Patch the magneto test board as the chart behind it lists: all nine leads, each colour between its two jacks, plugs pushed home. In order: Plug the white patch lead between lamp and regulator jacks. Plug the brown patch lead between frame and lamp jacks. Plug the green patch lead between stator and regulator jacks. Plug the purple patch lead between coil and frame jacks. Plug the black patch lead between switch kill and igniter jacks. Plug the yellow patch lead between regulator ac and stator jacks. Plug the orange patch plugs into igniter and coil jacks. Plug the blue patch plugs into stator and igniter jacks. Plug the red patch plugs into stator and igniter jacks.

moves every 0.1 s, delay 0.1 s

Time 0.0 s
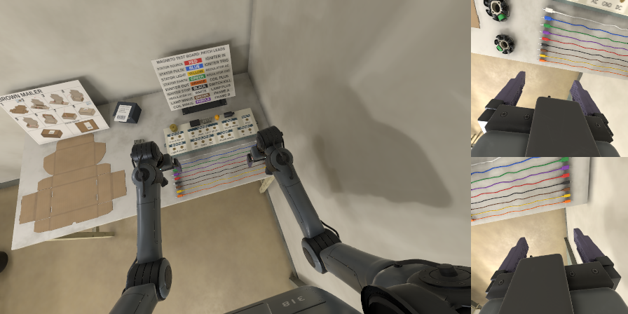C569 R529695320500600500596500528094e564651237 L429698308500600500596500528094e445647219 E484569

hold
B501503497
B505510490
B510520481
B515530472
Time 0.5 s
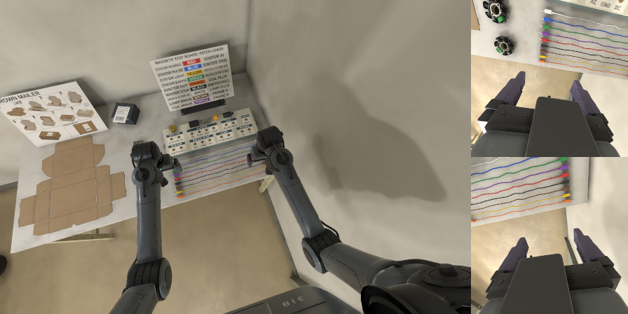C569 R529695320500600500596500528094e565651237 L430698308500600500596500528094e446647218 E484569

B520538464
B524545458
B527551452
B529554448
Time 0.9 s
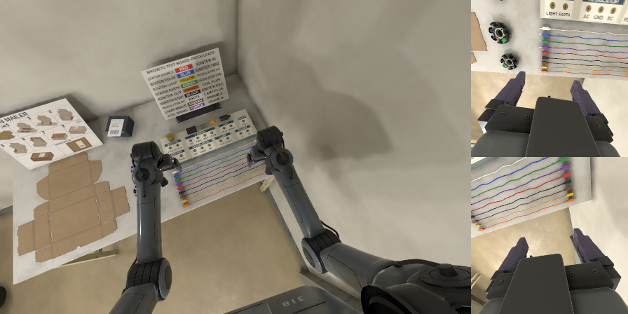C569 R529695320500600500596500528094e566651238 L429698308500600500596500528094e448647217 E484569

B530556445
B530557445
B530556447
B528553450
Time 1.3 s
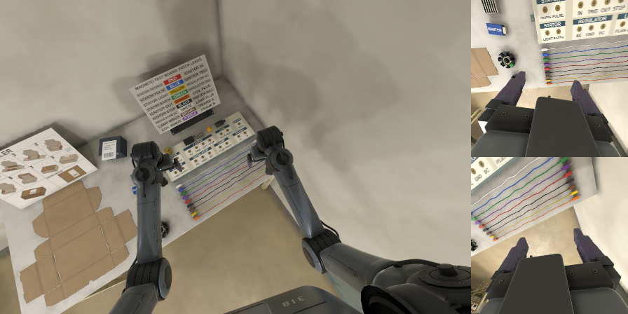C569 R529695320500600500596500528094e567651238 L429698308500600500596500528094e448647217 E484569

B525548454
B522542459
B518534466
B513526475
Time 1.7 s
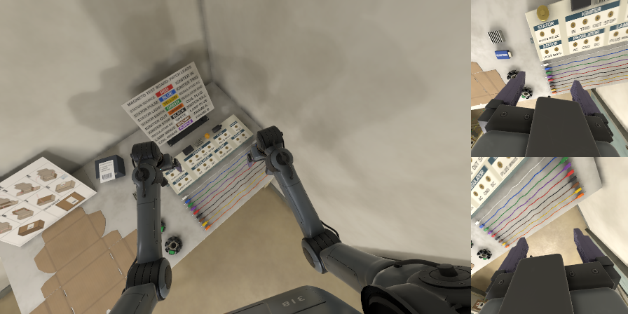C569 R528695320500600500596500528094e566651237 L429698308500600500596500528094e447647218 E484569

B508517484
B504507493
hold
hold
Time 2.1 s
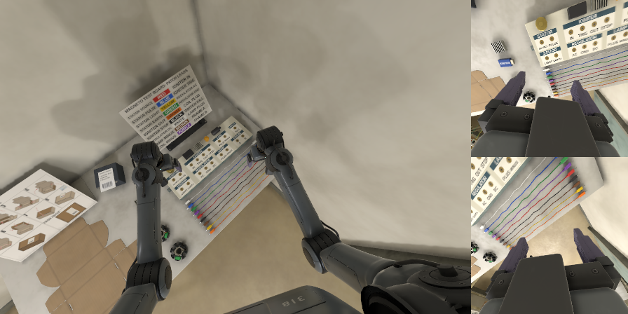C569 R528695320500600500596500528094e564651237 L429698308500600500596500528094e445647219 E484569

hold
hold
hold
hold
R500498502506496497460 L501496497505502506460
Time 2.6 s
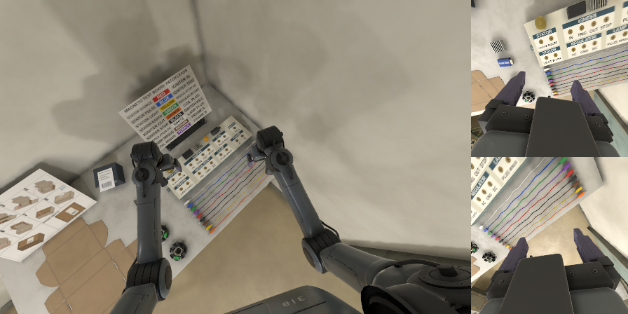C569 R529695320500600500596500528094e564651237 L429698308500600500596500528094e445647219 E484569

R501496504512491494460 L502492494509504511460
R502496503514489493460 L503491491510505512460
R500496505515490493460 L503490493511505512460
R500496506515490493460 L504490493511505511460
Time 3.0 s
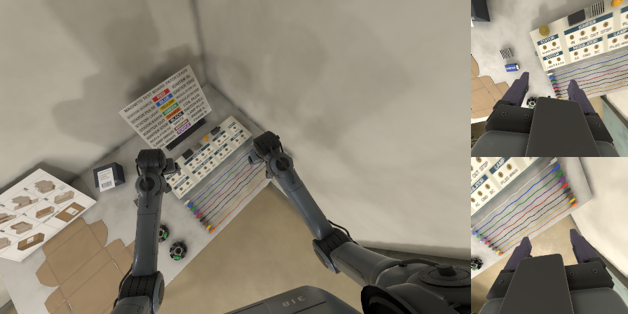C569 R529693321507599515592488538073e574651238 L430695306487599511597510524073e439649210 E484569

R500496505514489493460 L504491492510506510460
R500495505513488493467 L504492493510506510471
R500495505512488494500 L504492494511507510500
R500496505512488494500 L504492493510507509500
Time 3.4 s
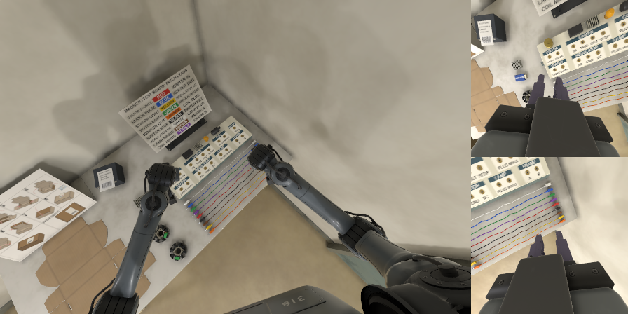C569 R529692323513592538582469547020e593646247 L432691303472592529596523518016e423647200 E484569

R499497506512487493500 L504493493509508508500
R500497507511487493500 L505494494510510506500
R500498507510486493500 L505496493509511505500
R500500506508485493500 L505499492507512503500
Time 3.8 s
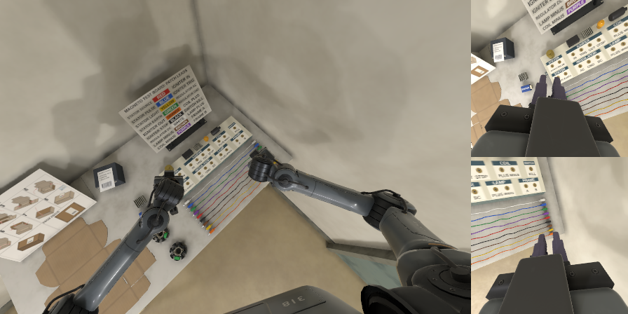C569 R529690326513581556568451555016e606633264 L434687300466582546594533511015e402636199 E484569

R501500508507484493500 L505500494506514501500
R500501507504483494500 L506502494504516499500
R501501508502484495500 L504503496503517497500
R500501508499484496500 L504504497501517495500
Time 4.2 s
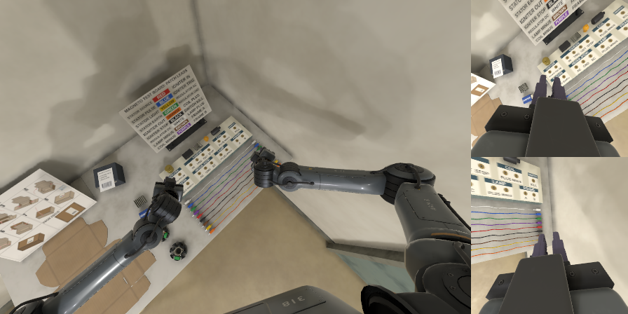C569 R529690329506573568548438563016e610619278 L436687297475576560593535494015e391628197 E484569

R499500509498485497500 L503504498498516494500
R499500510496485497500 L503504499496516494500e492492494
R499498513495485497500 L502504499495516494500
R499497513494485496500 L501502500493516494500
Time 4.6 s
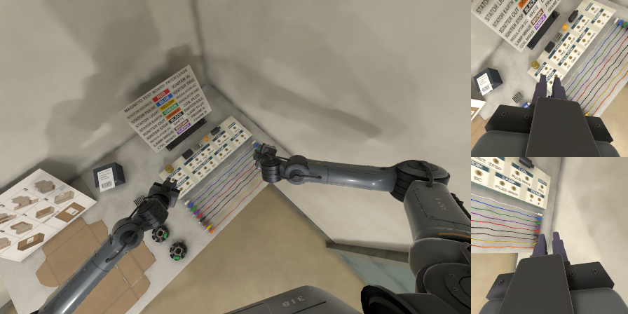C569 R529690333494575566528438573016e614616277 L438689296497578562591527470015e389625190 E484569

R498495514494485496500 L501501500491516494500
R497492516493485495500 L500497500490516496500
R497490517493485493500e489493515 L501494500488515498500
R497487517493486491500 L500491501487512500500
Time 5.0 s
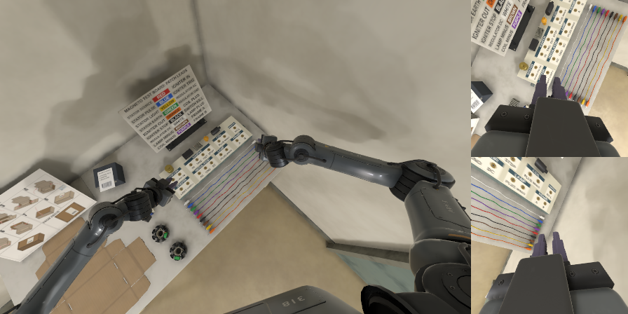C569 R528688340486582556506444583016e614616278 L438689295518584551583515446015e386622195 E484569

R497485518494487490500 L501489500486510502500
R497484517494488490500 L501486499486509505500
R497484515495489489500 L501485499487507507500e504488544
R497484514496491489500 L501485500488505507500e502482542
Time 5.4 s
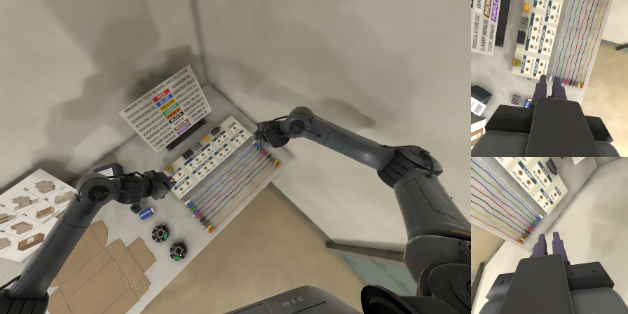C569 R527682347487588545481453586016e606612286 L439685294522593529572505431015e387620210 E484569

R497486512497493490500 L500485499490503507500e501477539
R498486511497494491500 L501485500491503507500e497465540
R498487510498494491500e479484517 L501486499490502508500e496454543
R497486511498494490500e477478519 L500485499490502509500e501448545
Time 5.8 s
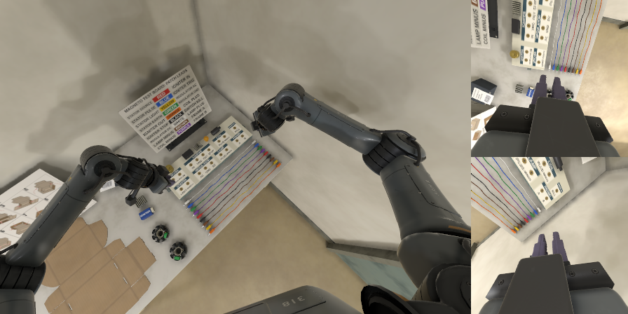C569 R526675353496592539464462585016e596608294 L439678294513598513568501426015e387609227 E484569

R497485512498494489500e474475520 L501483498489502510500e507445544
R497483512498494488500e471471520 L500481497488501511500e516442545
R497481512498493486500e468460521 L500479496488500512500e525441544
R497480513498493486500e465450520 L500477496488500513500e533443541
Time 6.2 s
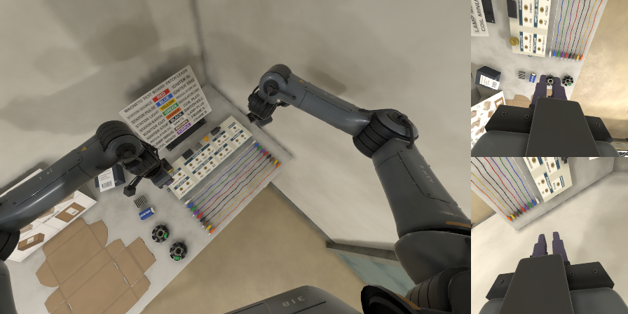C569 R524668358507593537450471582016e585597302 L439671293499600497566498425015e390585247 E484569

R497479514498494485500e461450515 L500476496487500514500e542447537
R498479513498494485500e457455509 L501476496487500514500e548452532
R497479512498494485500e456461504 L501476495487499515500e554457528
R498480512499495485500e455468499 L502476495488499515500e558462523
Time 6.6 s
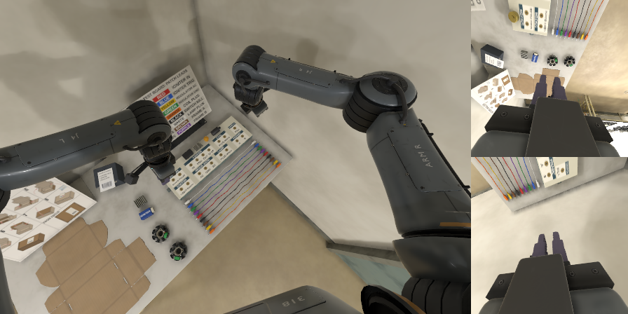C569 R523659364524590536437486576016e568576309 L439661291478595478567498426015e407561263 E484569

R498481510499496486500e458475495 L502477496489499513500e556470517
R498488506499497492500e474486496 L501486497493499508500e535484509
R499496502500499497500 L501496499
hold
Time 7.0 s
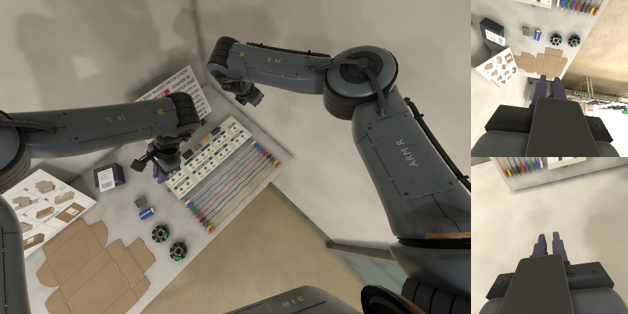C569 R522652368538585536431500572016e552566308 L439652289462585464569500427015e428549270 E484569

hold
hold
hold
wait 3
E508499
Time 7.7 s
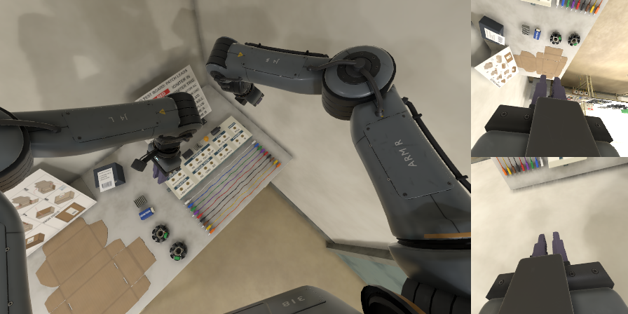C569 R522652368539585537431500572016e552566308 L439652289462585464569500427015e428549270 E484569

E527495
E548491
E554489
E539492
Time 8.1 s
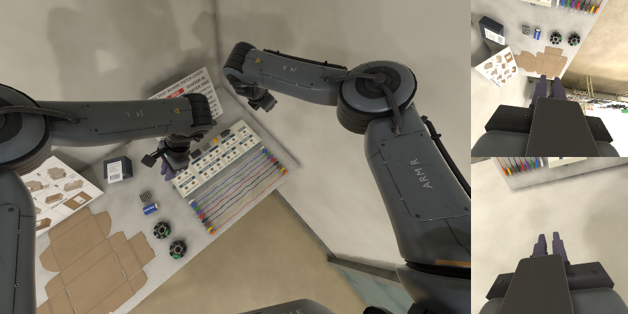C568 R539652364543585532441500581016e560566301 L447652296457585469559500419015e433549279 E491568

hold
hold
hold
hold
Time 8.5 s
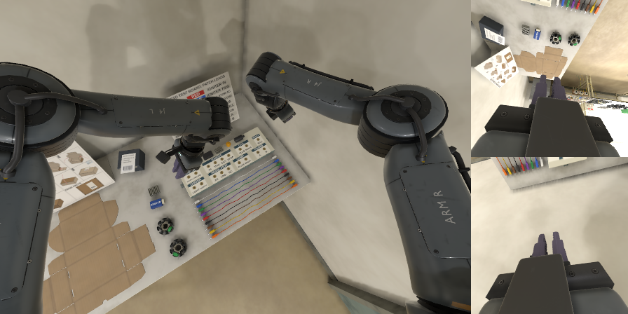C567 R551652359546585527449500586016e567566294 L453652301455585473550500414015e437549285 E497566

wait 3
R500502500 L501502499
R500505500e501505500 L501506499e502506500
R500510500e501510500 L500510500e501510500
R500513500e501513500 L499512500e500513500
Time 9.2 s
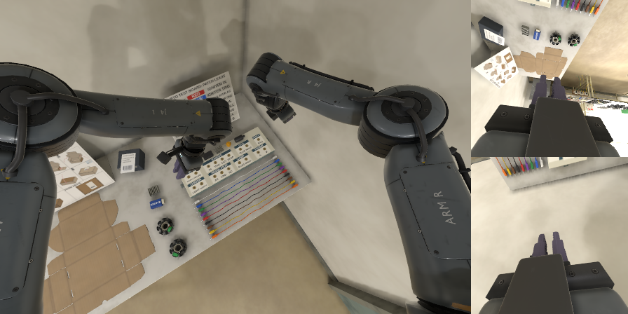C566 R551652359546585527449500586016e567566294 L453653301454585473550500414015e438549285 E497566

R500515500e501515500 L500515500e500516500
R500520500e501519500 L500520500e501520500
R500523500e500522500 L500523500e501522500
R500525500e500524500 L500525500e501525501
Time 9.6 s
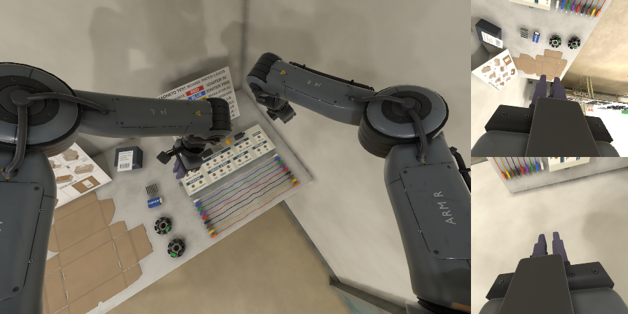C567 R551653359546585527449500586016e567565294 L453653301454585473550500414015e438548285 E497566

R500524500e500522500 L500524500e501524501
R500522500e500521500 L500522500e501522500
R500522500e500521500 L500522500e501522500
R500521500e501521500 L500521500e500522500
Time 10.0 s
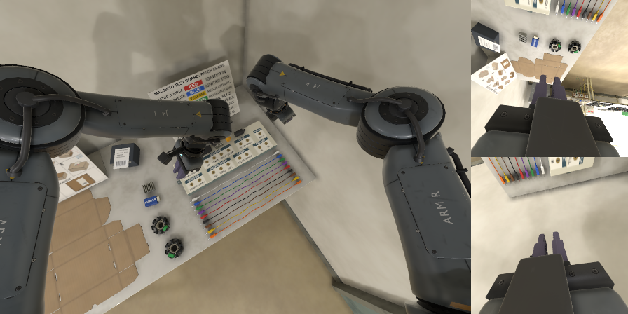C566 R551654359546585527449500586016e566566294 L453654301454585473550500414015e438549285 E497566

R500521500e501521500 L500521500e500521500
R500521500e501521500 L500521500e500521500
R500522500e500522500 L500521499e501522500
R500522500e500522500 L500522499e500522500
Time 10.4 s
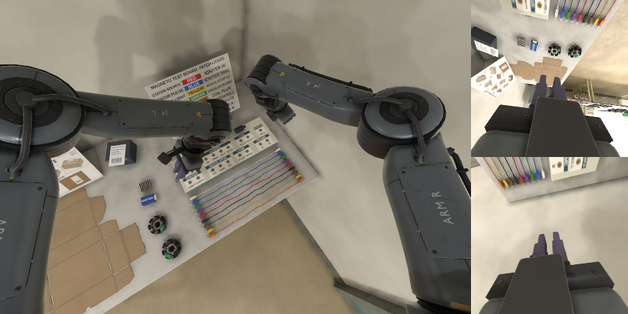C566 R552654359546585527449500586016e566566294 L453654301454585473550500414015e438549285 E497566

R500522500e500522500 L500522500e501522500
R500522500e500522500 L500522501e501523500
R500521500e501521500 L500521500e500522500
R500521500e501521500 L500521500e500522500
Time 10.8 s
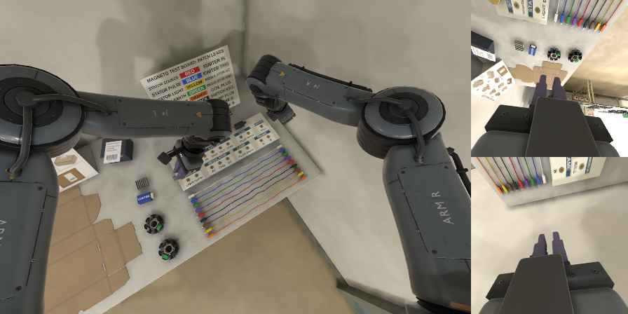C567 R552654359546585527449500586016e566566294 L453654301454585473550500414015e438549285 E497566

R500522500e501522500 L500522500e500522500
R500522500e500522500 L500522500e501523500
R500522500e500522500 L500522500e501523500
R499522500e500522500 L500522500e501522500
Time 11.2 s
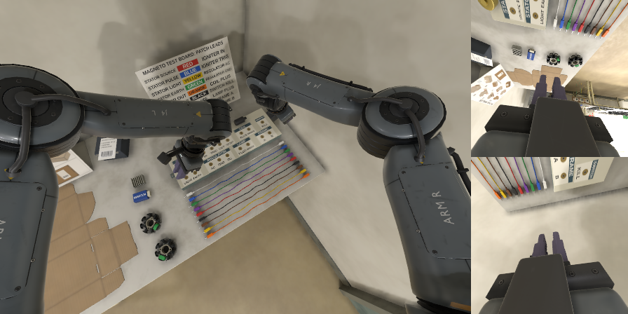C567 R552654359546585527449500586016e567566294 L453654301454585473550500414015e438549285 E497566

R500522500e500522500 L500522500e500522500
R500522500e501522500 L500522500e500523500
R500522500e501522500 L500522500e500523500
R500522500e500522500 L500522500e501522500
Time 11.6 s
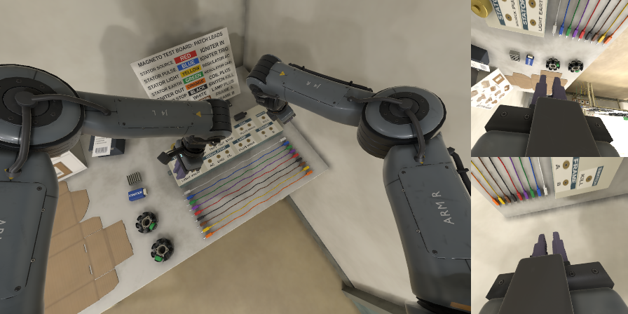C567 R551654359546585527449500586016e566566294 L453654301454585473550500414015e438549285 E497566

R500522500e500522500 L500522500e501522500
R500522500e500522500 L500522500e500523500
R500522500e501522500 L500522500e500523500
R500522500e501522500 L500522500e500522500
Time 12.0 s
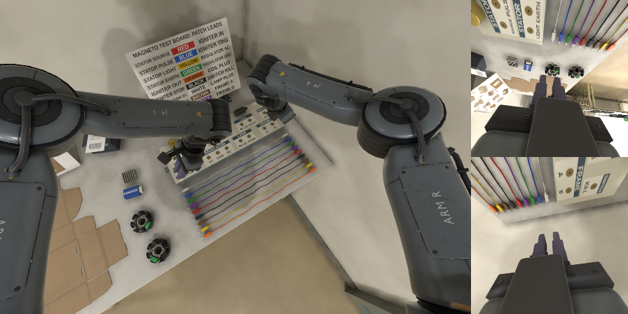C567 R552654359546585527449500586016e566566294 L453654301454585473550500414015e438549285 E497566

R500522500e500522500 L500522500e501522500
R500520500e501521500 L500520500e500521500
R500517500e501518500 L500517500e500519500
R500513500e501515500 L500513500e500515499
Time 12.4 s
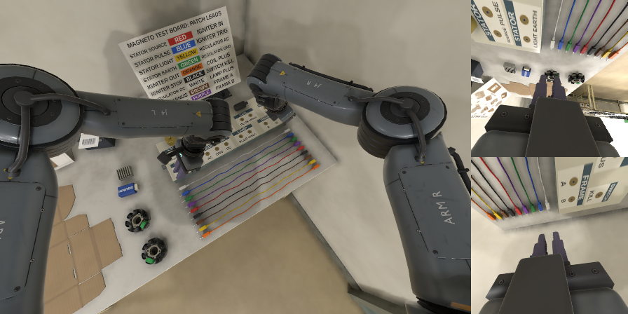C567 R551653359546585527449500586016e567566294 L453653301454585473550500414015e438549285 E497566

R500509501e501511500 L500509500e500512500
R500506500 L500506500e500506500
hold
R500502500
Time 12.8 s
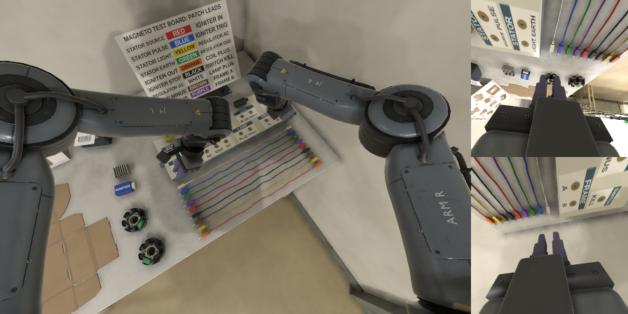C567 R551652359546585527449500586016e567566294 L453652301455585473550500414015e438549285 E497566

hold
hold
hold
R501511501e497502500 L501511501e508503501
R503523502e494506500 L502523502e516507502
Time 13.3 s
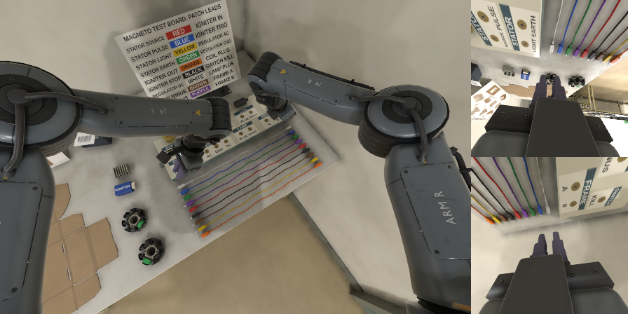C567 R552653359546585527449500586016e567566294 L453653301455585473550500414015e438549285 E497566

R504531502e493514500 L503531502e518514503
R503534502e494520499 L503534502e515523504
R502534502e493521499 L502533502e511525504
R501531502500499501500 L501530502
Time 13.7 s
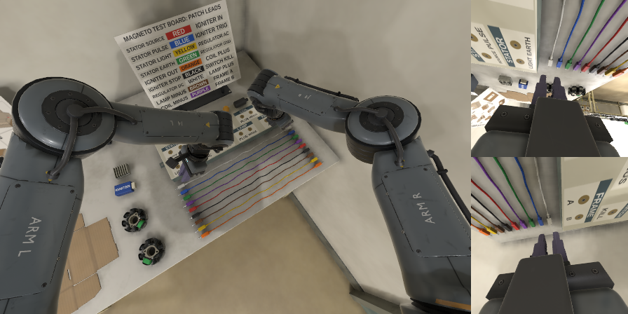C567 R553667360546585527449500586016e564572294 L454667302454585473550500414015e444555286 E497566

R501525501 L501526501500501500500
R501519501 L501520500
R500511501 L501511500
R500504500
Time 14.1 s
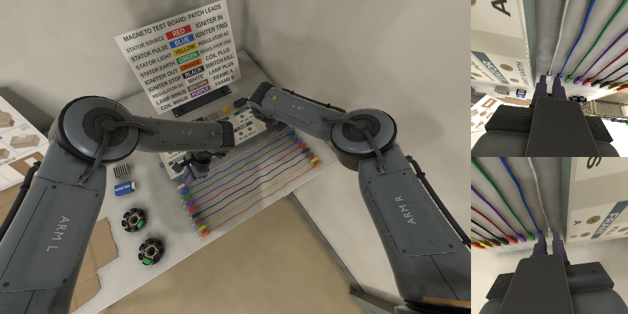C567 R553676361545585527449500586016e561580293 L455677302454585473550500413015e448564287 E497566

hold
hold
R507501504502500496500 L493501496498499504500
R513502508505500491500 L487503493496499509500
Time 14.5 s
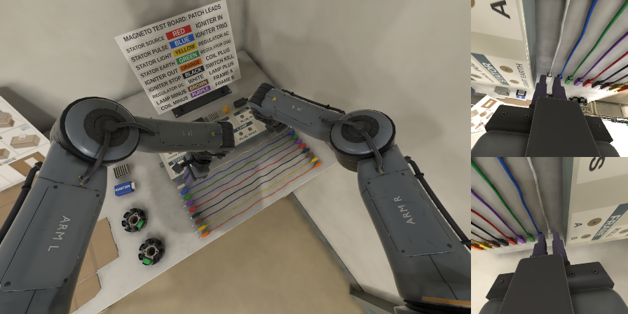C567 R554677361546585528449500586016e561580293 L455677302453584473550500413015e448565287 E497566

R514505509506499490500 L486505492494499510500
R513508507506499491500 L489507493494499509500
R508511505504500494500 L493511495
R503512502 L497513498499500502500
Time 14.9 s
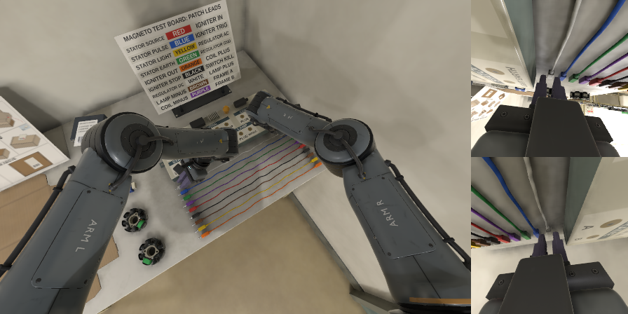C567 R560680365557575534448500585016e556585292 L449680299443575466551500414015e455572286 E497566

R500508500 L497508500500500501500
hold
hold
R500499501500500500484 L501500500500500500485
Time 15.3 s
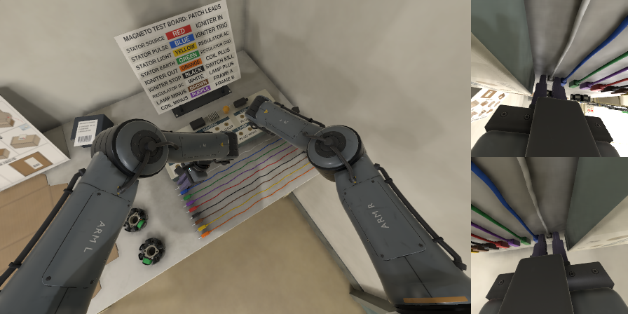C567 R560682365557574535448500586016e553589290 L448682299442574466551500414015e456575286 E497566

R500500500
hold
hold
hold
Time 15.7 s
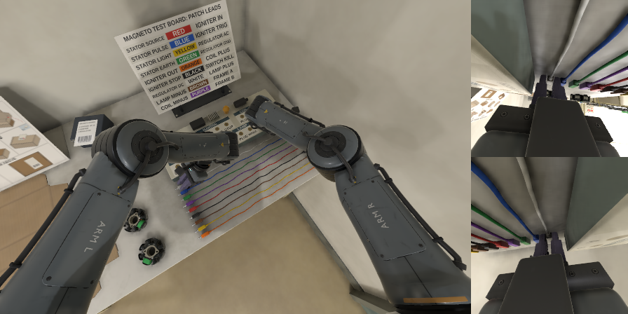C567 R560682365557574535448500586011e553589290 L449682299442574465551500414014e457575286 E497566

hold
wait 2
R497488499500501503500 L503488502502499498500
R494475497500503506500 L506476504505498497500
R491469497499505510500 L509470509509496494500
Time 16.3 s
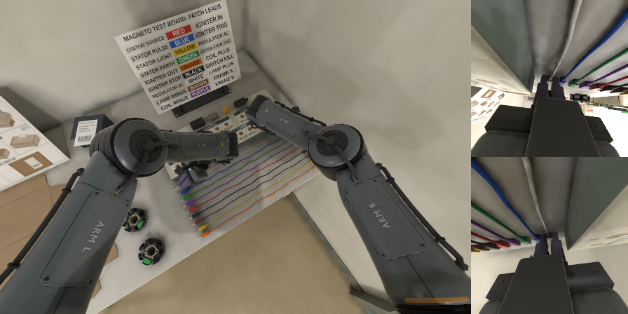C567 R560680364556575534449499586011e555587291 L449680299443575466552500414011e455573286 E497566

R488470495498507514500 L511470510511494491500
R484472494498508517500 L513471511512494490500
R483474494499508518500 L515474513513494490500
R483477494499508517500 L517478515513493490500
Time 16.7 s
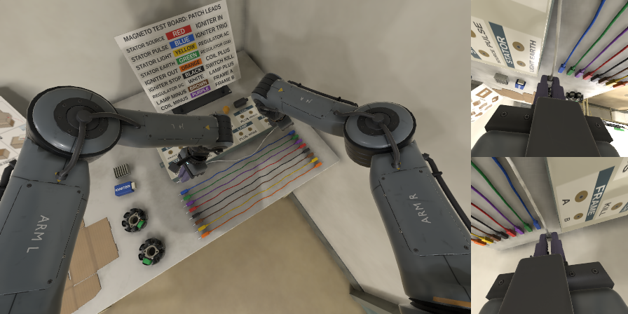C566 R554667362543586529458491590011e566575294 L454667303455586476558508419011e442558287 E497566

R482480494498508517500 L518480515513493490500
R480483494498508517500 L518483516513494490500
R479485494499508517500 L519485518513494490500
R479487494499508517500 L520488518513494490500
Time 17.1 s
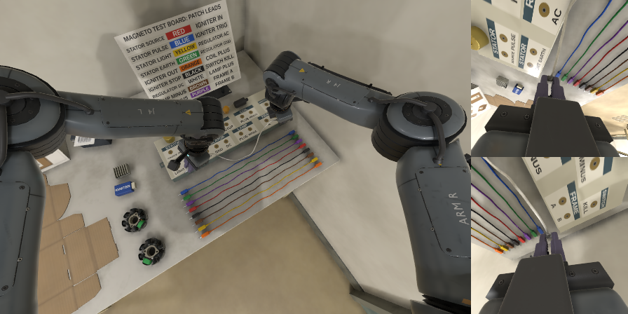C566 R546658360523595523473484595011e576569293 L462658310470595491568514428011e431549285 E497566

R479489495499508517500 L521490519513494489500e486493496
R479492495499507517500 L521492519513494489500e487494496
R479495495499507517500 L520493520514493490500
R479497494499508517500 L520496520514493490500
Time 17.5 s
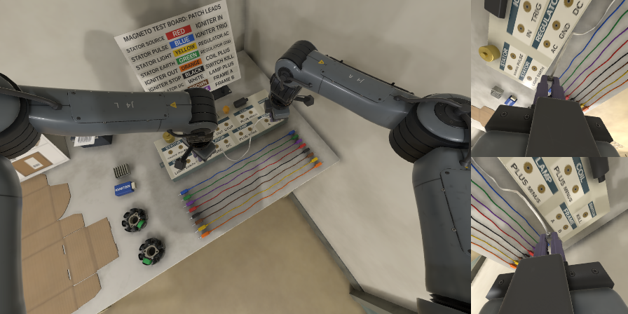C566 R537653357500598521489480597011e585569291 L471653318486599508576516438011e425546283 E497566

R479498495499508517500 L521498519513494490500
R479500496499508517500 L519500519513494490500
R479502496499508517500 L518502519514494490500
R480504496499507517500 L517504519514494490500
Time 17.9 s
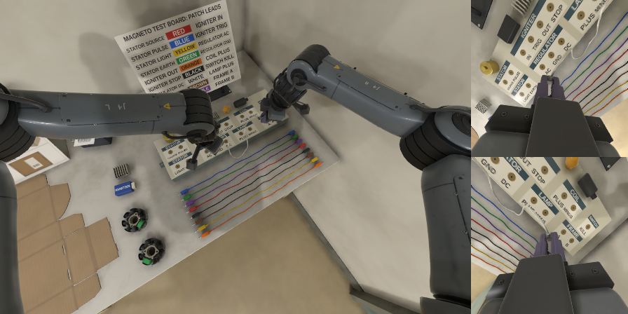C567 R527652355478595520507481598011e592574289 L480652327499596527585516449011e422548283 E497566

R480505496499507518500 L516505518513494490500
R481507497499508518500 L514507516513494490500e495513501
R482508498499508517500 L512509515514494490500e495515501
R482510498499508517500 L510510514514494490500e494519501
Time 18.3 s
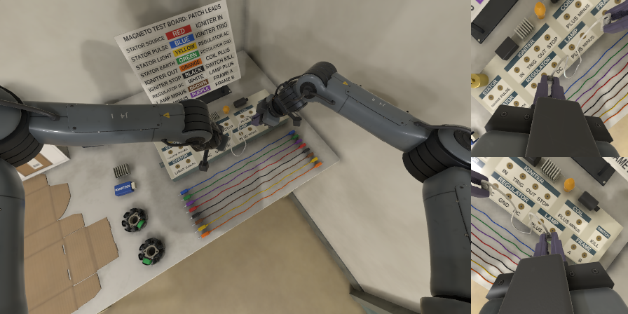C566 R518654354456587523523486596011e599582285 L487654335509588547591511461011e420554283 E497566

R483511498499508517500 L509511513514494489500e490524499
R485513498499507517500 L506513511514494490500e487532497
R487514499500507516500 L503515509513494491500
R491517500500505511500 L502517506509496494500
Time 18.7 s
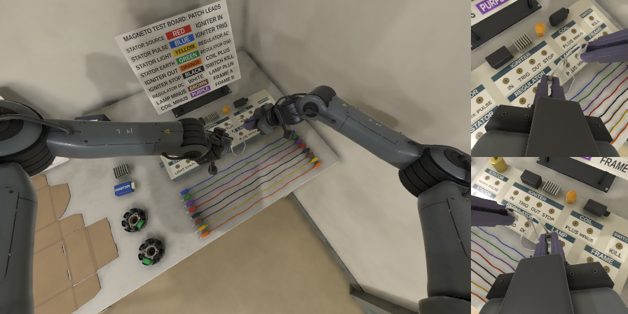C566 R511659353438574527536496593011e603593280 L491659341516574565596504472011e416565283 E497566

R494518500500502505500 L501518504504499497500
R497512500500501502500 L500512503
hold
L500501499500500500500
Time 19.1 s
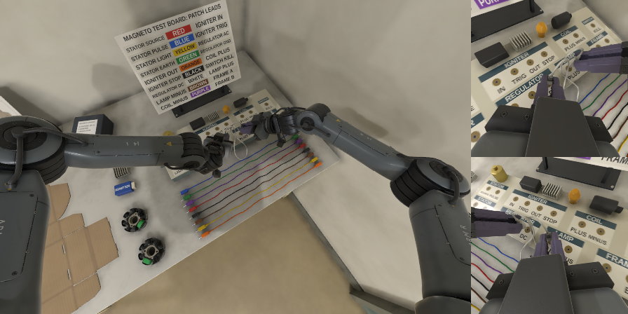C567 R508666353432567530541500591011e603600277 L491666343518567572597500475011e416572283 E497566

hold
hold
R500502501 L500501500
R500504501 L500503500
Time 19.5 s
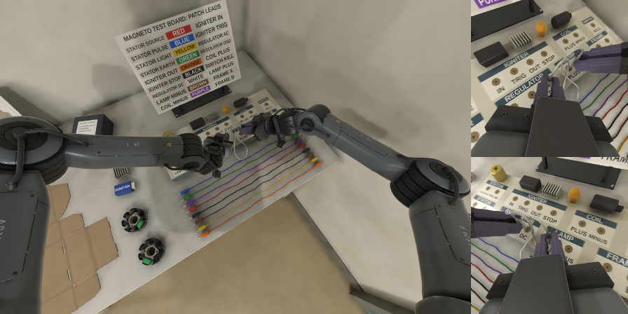C567 R508666353432567530541500591011e603600277 L491666343518567572597500475011e416572283 E497566

R500506500 L500505500
R500507499 L500506500
L500504499e499505499
L500502499e496505499
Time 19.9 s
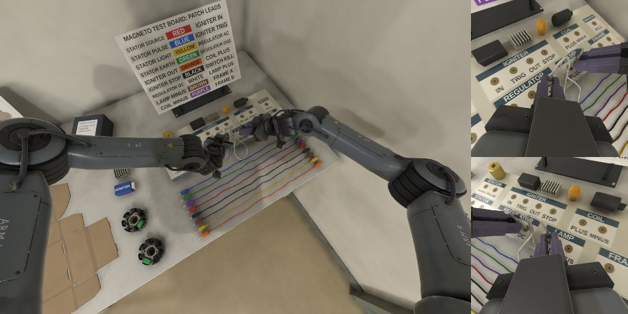C567 R508668353432567530541500591011e603601277 L491668343518567572597500475011e416573283 E497566

Le500503499
hold
hold
R503511496498500498500 L498509496498501501500
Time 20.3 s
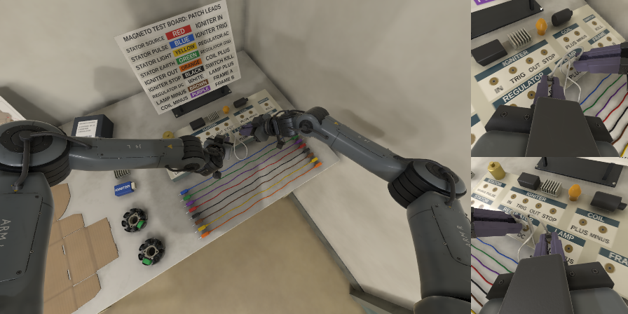C566 R508668353432567530541500591011e603601277 L491668343518567572597500475011e415575283 E497566

R506519493497500497500e498500501 L497515493497501501500
R507521491497500496500 L496516491496501502500
R509520490497500495500 L496514490
R508516490 L496514489
